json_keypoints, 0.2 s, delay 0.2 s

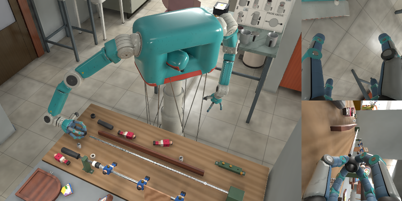R 122 -577 876, 71 70 -12, 56 -44 70, 21, tips 0 -16 122, 17 0 122, 0 18 122, -17 0 122. L -70 358 588, -33 -1 -94, -74 -61 27, 126, tips 0 73 123, 73 0 123, 0 -73 123, -73 0 123. Base. Camera 1123 -531 2032, -67 23 -70, 34 94 -1
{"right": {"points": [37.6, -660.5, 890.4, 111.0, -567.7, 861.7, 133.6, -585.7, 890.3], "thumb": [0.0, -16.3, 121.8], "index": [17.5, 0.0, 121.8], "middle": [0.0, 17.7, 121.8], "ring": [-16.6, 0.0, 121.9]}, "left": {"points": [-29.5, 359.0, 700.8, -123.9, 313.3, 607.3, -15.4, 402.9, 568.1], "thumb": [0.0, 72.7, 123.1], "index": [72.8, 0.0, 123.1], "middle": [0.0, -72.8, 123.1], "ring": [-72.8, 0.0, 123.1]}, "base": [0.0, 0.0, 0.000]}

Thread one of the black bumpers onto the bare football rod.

{"right": {"points": [56.4, -642.4, 889.6, 132.5, -554.4, 857.6, 147.7, -564.8, 875.6], "thumb": [0.0, 7.7, 105.8], "index": [-17.5, 2.0, 94.8], "middle": [1.0, -17.2, 94.9], "ring": [17.4, 2.0, 95.9]}, "left": {"points": [-29.4, 358.9, 700.7, -123.9, 313.2, 607.3, -15.4, 402.9, 568.0]}, "base": [-0.1, 0.0, 0.000]}
